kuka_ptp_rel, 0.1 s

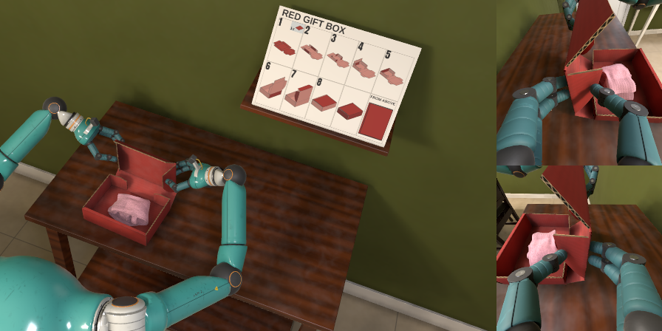R joints 85 53 -15 77 107 -83 33, 633 -126 140, 8 86 -50, 100 -4 9, 30, tips 0 -26 144, 12 21 145, -12 21 145. L joints 90 46 -17 72 103 -84 30, 644 76 141, 4 -86 -51, -99 3 -12, 29, tips 0 25 145, 12 -21 146, -12 -21 146. Torso joints 297. Base. Camera -385 -547 1455, 66 12 -74, 32 -94 13

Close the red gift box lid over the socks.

R: PTP_REL {A1 -0.28, A2 0.36, A3 0.31, A4 -0.06, A5 0.29, A6 -0.31, A7 -0.29}
R: GRIP(46.9)
R: SET_index({index_x 0.0, index_y -1.4, index_z 0.5})
R: SET_middle({middle_x 0.0, middle_y -2.4, middle_z 0.5})
L: PTP_REL {A1 -0.19, A2 0.31, A3 0.23, A4 -0.05, A5 0.21, A6 -0.28, A7 -0.24}
L: GRIP(43.8)
L: SET_thumb({thumb_x 0.0, thumb_y -1.4, thumb_z 0.6})
L: SET_index({index_x 0.0, index_y 1.4, index_z 1.2})
L: SET_middle({middle_x 0.0, middle_y 2.6, middle_z 1.2})
